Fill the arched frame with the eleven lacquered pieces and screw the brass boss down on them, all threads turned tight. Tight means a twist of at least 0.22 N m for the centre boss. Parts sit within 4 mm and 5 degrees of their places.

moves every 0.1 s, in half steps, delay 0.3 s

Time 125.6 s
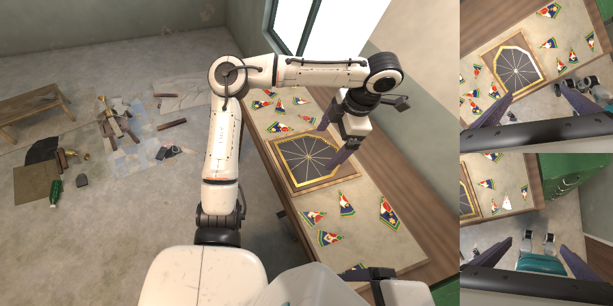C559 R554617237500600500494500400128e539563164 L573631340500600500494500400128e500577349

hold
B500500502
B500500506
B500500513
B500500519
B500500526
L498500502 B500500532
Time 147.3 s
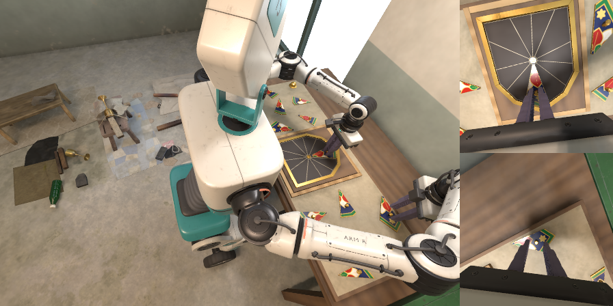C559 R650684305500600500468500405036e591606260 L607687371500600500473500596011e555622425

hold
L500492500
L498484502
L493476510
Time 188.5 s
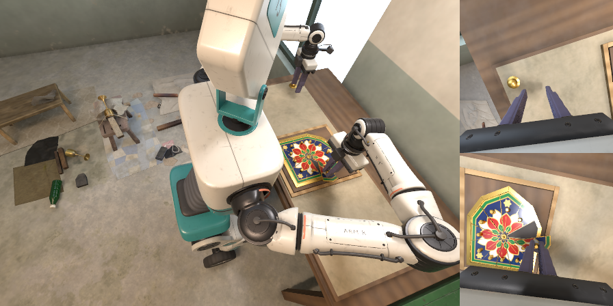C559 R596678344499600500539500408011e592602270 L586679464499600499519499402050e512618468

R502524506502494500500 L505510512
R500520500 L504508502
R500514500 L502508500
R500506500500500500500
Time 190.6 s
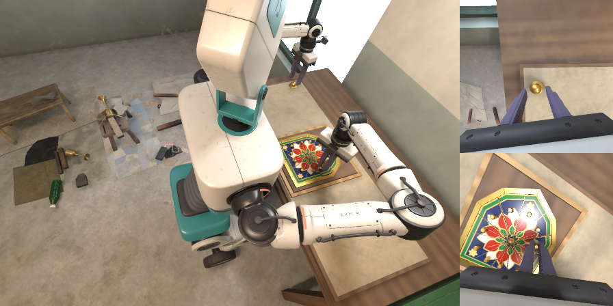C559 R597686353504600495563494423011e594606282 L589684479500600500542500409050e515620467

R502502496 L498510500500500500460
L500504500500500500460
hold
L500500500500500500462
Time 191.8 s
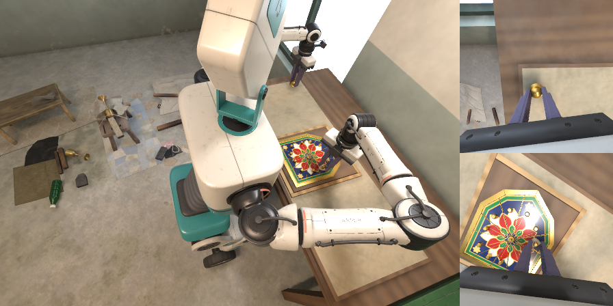C559 R598683352500600500563499423021e594606278 L588687479499600500543500410027e515621467

R507476454500510502500 L497480398500466500500
R509490448500510502500 L497492384498464500500
R509500446500512500500 L498498378498462500500
R510502444500512500500 L496500375498460502500e529498486
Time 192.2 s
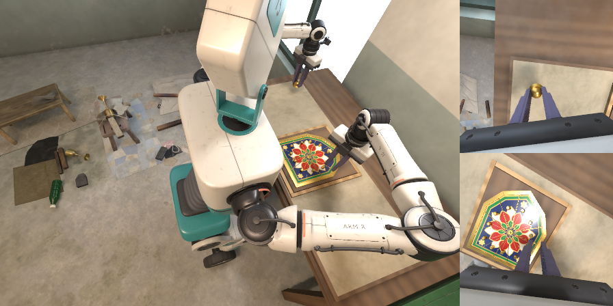C559 R599673346500600500560500420021e592600272 L588678465500600501556501417027e514617468

R510500444500510500500 L496500375498460502500e533490482
R509500446498510500500 L498500378498460500500
R509500446498512500500 L498500378498460500500
R510500444500512500500 L496500375498462500500
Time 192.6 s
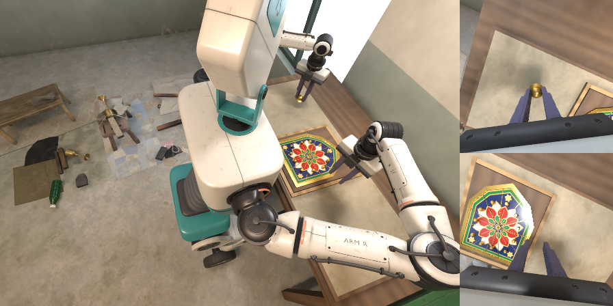C559 R601672334500600501553501415036e590601260 L588678438500600501578501438027e517617466

R508500444500510500500e479502455 L496498375498462500500
R507500446498510500500e479500459 L498498378500460500500
R509500446498512500500e477504456 L498500378500460500500
R510500444500512500500 L498500378498460500500
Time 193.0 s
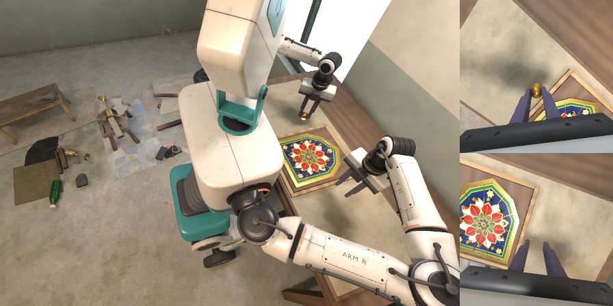C559 R603672321500600501545500411036e586603249 L587678411500600500593500463027e528616459

R509500446500510500500 L495498383498462500500e552490435
R509500452500510500500 L495500391498464500500e549490431
R506500464498508502500 L497506416498472498500e536496444
R504500474498504502500 L500510440498482498500
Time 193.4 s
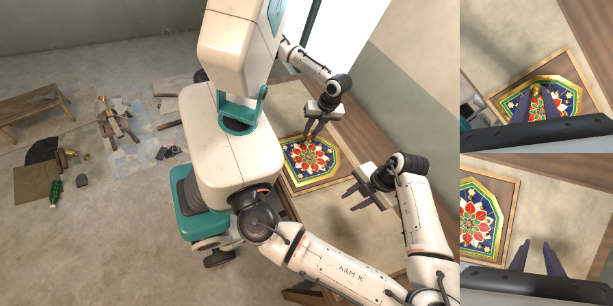C559 R605672309500600501537500407036e581604239 L587678383500600500600501493027e542614446

R501500486500502500500 L502514470498490500500
R500500494 L501516488500496500500
L498514496500498500500
L498510500
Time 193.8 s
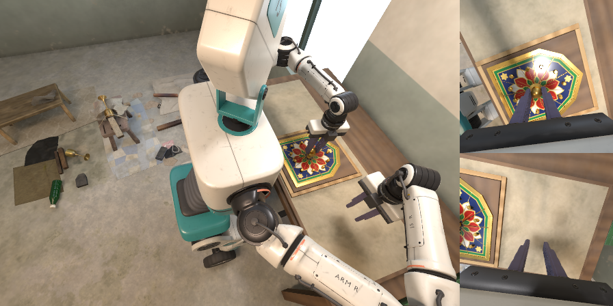C559 R606672302500600500533500406036e577605233 L587679366500600500599500511027e551613433

hold
hold
hold
L500502500
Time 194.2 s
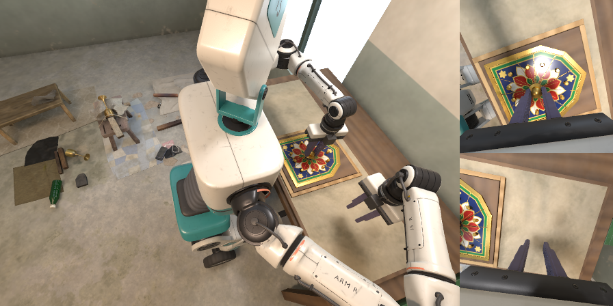C559 R606672302500600500533500405036e577606233 L586682366500600500599500513027e552615432

L500504500500498500500
L500508500
L500510500
L500508500
L500504500500506500500
L500502500500530500500
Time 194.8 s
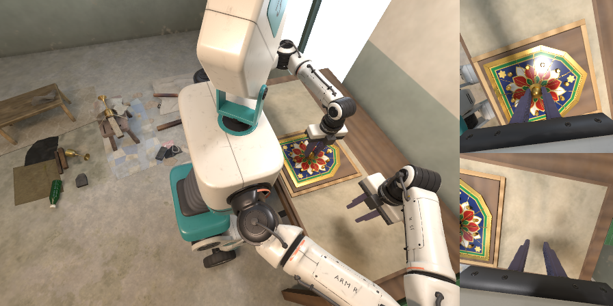C559 R606672302500600500533500405036e577606233 L586683366500600500599500514027e551616432

L500502502500560500500
L500502502500588500500
L500502502500604500500e500500500
L500502502500610500500
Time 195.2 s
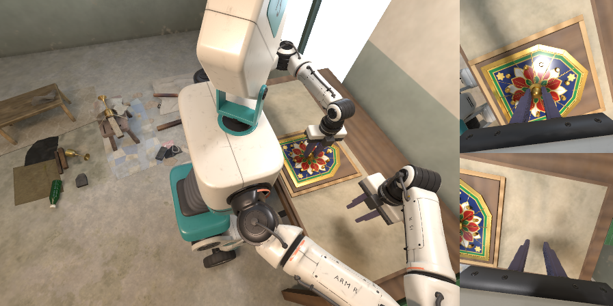C559 R606672302500600500533500405036e577606233 L586685366500600500600500504027e552617432

L500502502500612500500
L502500502500614500500
L502500502500614500500e500502500
L502502500500612498500
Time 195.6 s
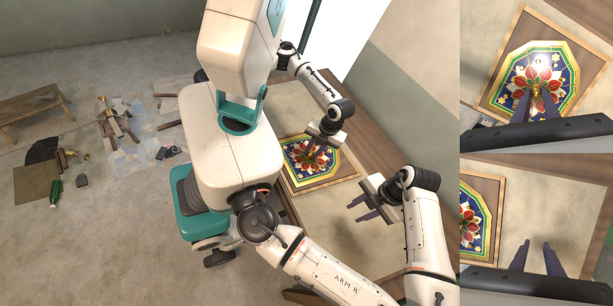C559 R606672302500600500533500405036e577606233 L586685366500600500576500435027e552617432

L502502500500612498500
L502502500500614500500e500502500
L502502500500614500500
L502502500500612500500
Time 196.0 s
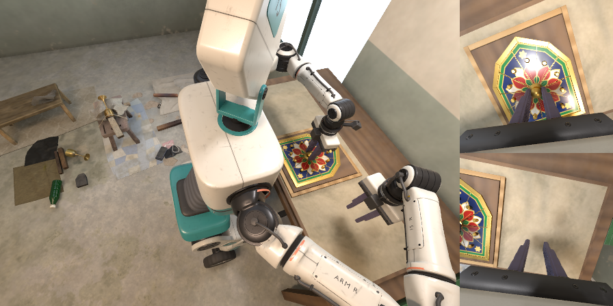C559 R606672302500600500533500405036e577605233 L586685366500600500499500400027e552618432

L500502500500612500500e500500500
L500502500500614500500
L500502500500614500500
L500502500500612500500e500502500
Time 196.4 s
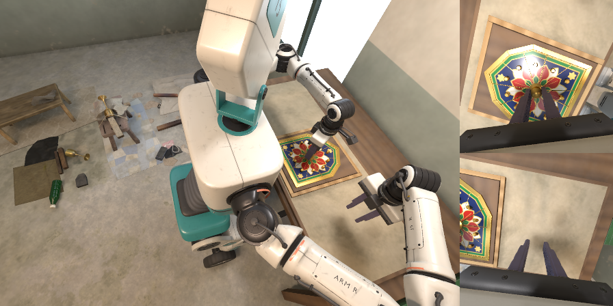C559 R606672302500600500533500405036e577606233 L586685366500600500423500436027e552619432

L500502500500612500500
L500502500500614500500
L500500500500614500500e500502500
L500500500500614500500
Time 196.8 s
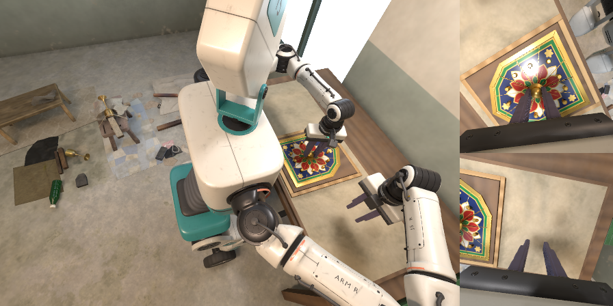C559 R606672302500600500533500405036e577605233 L586685366500600500401500517027e552619432

L500500500500612500500
Re500500502 L500500500500612500500e500498500
L500502500500614500500
L500502500500614500500
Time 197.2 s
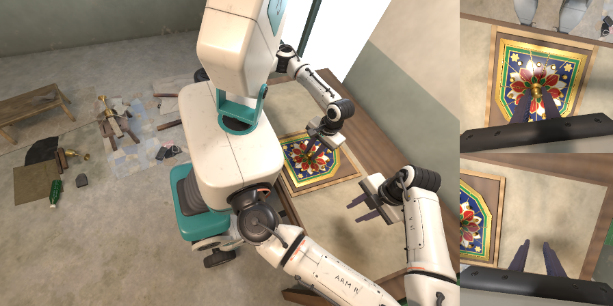C559 R606672302500600500533500405036e577605233 L587685366500600500459500591027e552620433

L500502500500610500500
L500500502500592500500e500500500
L500500502500568500500
R500500500 L500500502500538500500
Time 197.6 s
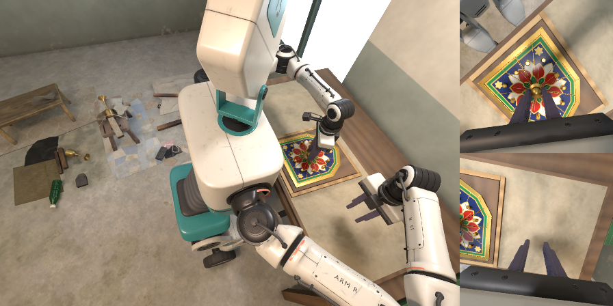C559 R606672302500600500533500405036e577605233 L587685366500600500534500594027e552620433

hold
hold
L500502502500500500512
hold
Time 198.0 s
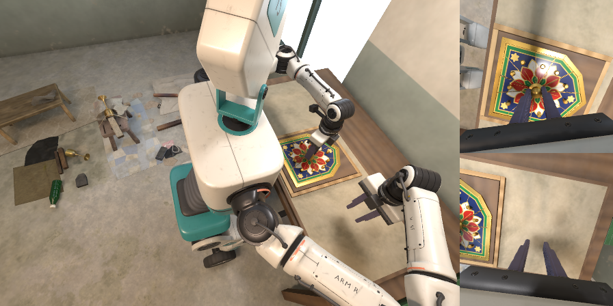C559 R606672302500600500533500405036e577605233 L587685366500600500577500564027e552621433

L500500502
hold
L500500500500494500500
L500500498500468500500
L500500498500440500500e500496500
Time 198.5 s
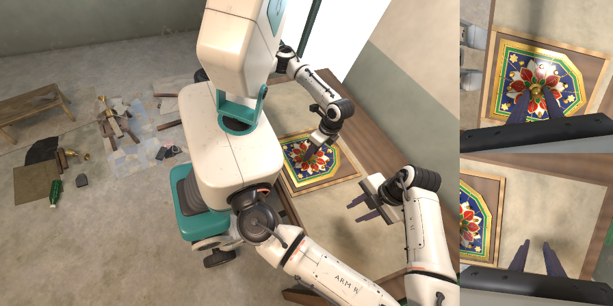C559 R606672302500600500533500405036e577605233 L587685366500600500577500563039e552621433

L500498500500414500500
L500498500500396500500
L500502500500390500500e500496498
L500500500500388500500
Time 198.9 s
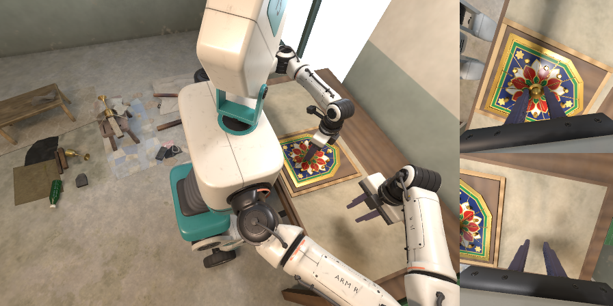C559 R606672302500600500533500405036e577605233 L587685366500600500560500580039e552621433

L500498500500388500500
L500498500500390500500e500494500
L500502500500390500500
L500502500500388500500
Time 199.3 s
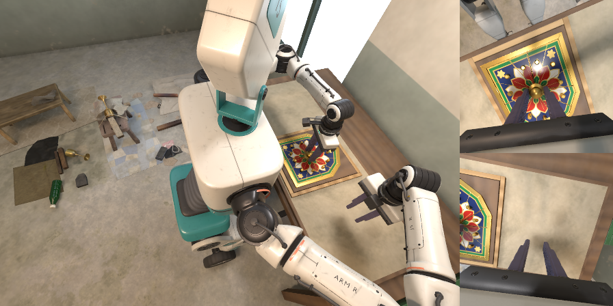C559 R606672302500600500533500405036e577606233 L586685366500600500482500598039e552620433

L500500500500388502500
L500500500500388500500e500496500
L500500500500388500500
L500500500500388500500e500496500
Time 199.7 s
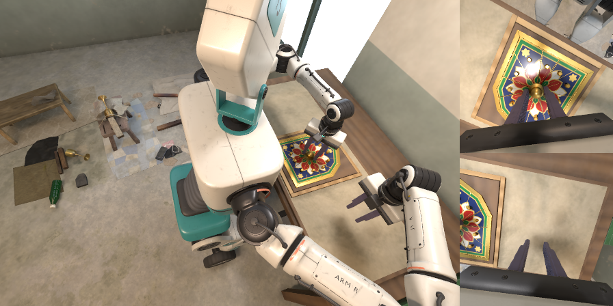C559 R606672302500600500533500405036e577605233 L586685366500600500414500551039e552620433

L500500500500388502500
L500500500500390500500e500492498
L500500500500390500500
L498498500500388500500
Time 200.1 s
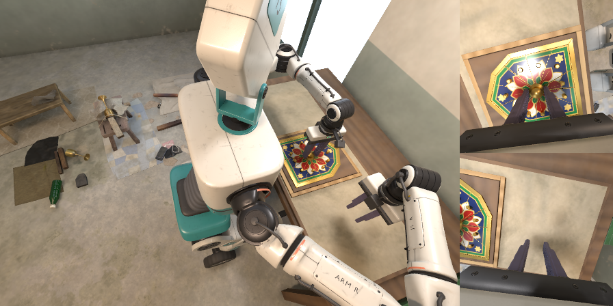C559 R606672302500600500533500405036e577605233 L587685366500600500405500468039e552619433

L500498500500388500500
L500500500500388500500e500494500
L500502500500388502500
L500500500498390500500
